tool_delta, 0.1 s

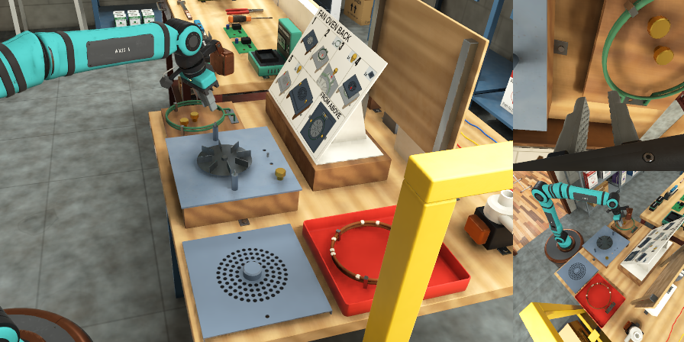R -115 672 1243, 26 94 21, -66 2 75, 23. Camera 1649, 2 59 81, 100 -3 0

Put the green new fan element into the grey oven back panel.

R509514529498500500500
